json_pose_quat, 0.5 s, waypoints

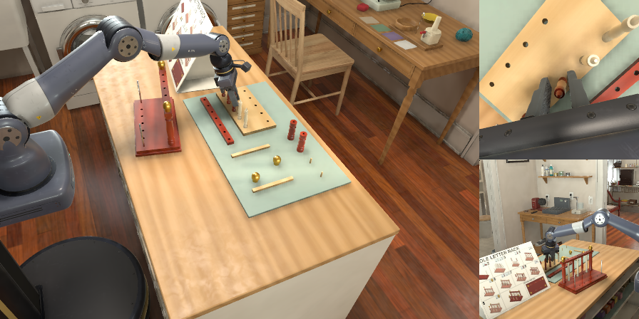R 759 143 69, 27 -16 -95, -49 -87 1, 27. Base. Camera 288 -871 891, 31 63 -71, 91 -40 4
{"arm": {"position": [0.759, 0.143, 0.069], "rotation": [0.046, 0.955, -0.249, 0.155], "gripper": 0.027}, "base": [0.000, 0.000, 0.000]}

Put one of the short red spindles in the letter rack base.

{"arm": {"rotation": [0.045, 0.954, -0.250, 0.158], "gripper": 0.000}}
